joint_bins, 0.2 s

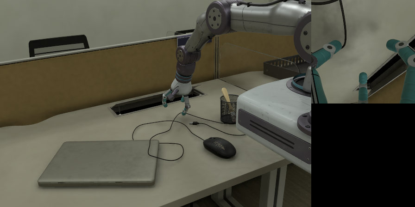R joints -4 81 53 26 -1, 620 40 42, 34 2 -94, 94 8 34, 74, tips 0 -42 123, 39 22 123, -38 22 123. Torso joints 675. Camera -323 547 500, 85 -37 -38, -43 -90 -6

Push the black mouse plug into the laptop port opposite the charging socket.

129 111 151 130 109 124 128 128 128 123 125 128 133 125 128 128
